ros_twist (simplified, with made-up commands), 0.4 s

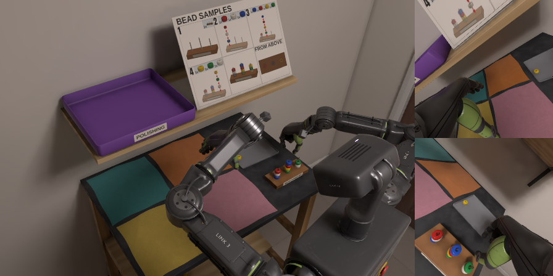R 438 -396 97, -1 1 -100, 100 1 -1, 19, tips 15 23 124, 15 71 125, 6 44 74, -10 40 66, -22 39 60. L 488 -62 234, 0 0 -100, -100 0 0, 96, tips 15 12 123, 21 -106 124, 4 -106 125, -13 -107 122, -28 -104 102. Base. Camera -126 656 1119, 53 -55 -65, -71 -70 2

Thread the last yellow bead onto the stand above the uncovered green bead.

right_twist: {linear: {x: 0.135, y: 0.057, z: -0.010}, angular: {x: -0.01, y: 0.00, z: -0.03}}
right_gripper: {position: 0.019}
right_thumb: {thumb_x: 0.000, thumb_y: 0.000, thumb_z: 0.000}
right_index: {index_x: 0.000, index_y: 0.000, index_z: 0.000}
right_middle: {middle_x: 0.000, middle_y: 0.000, middle_z: 0.000}
right_ring: {ring_x: 0.000, ring_y: 0.000, ring_z: 0.000}
right_little: {little_x: 0.000, little_y: 0.000, little_z: 0.000}
left_twist: {linear: {x: 0.000, y: 0.000, z: 0.000}, angular: {x: 0.00, y: 0.00, z: 0.00}}
left_gripper: {position: 0.096}
left_thumb: {thumb_x: 0.000, thumb_y: 0.000, thumb_z: 0.000}
left_index: {index_x: 0.000, index_y: 0.000, index_z: 0.000}
left_middle: {middle_x: 0.000, middle_y: 0.000, middle_z: 0.000}
left_ring: {ring_x: 0.000, ring_y: 0.000, ring_z: 0.000}
left_little: {little_x: 0.000, little_y: 0.000, little_z: 0.000}
cmd_vel: {linear: {x: 0.000, y: 0.000}, angular: {z: 0.000}}
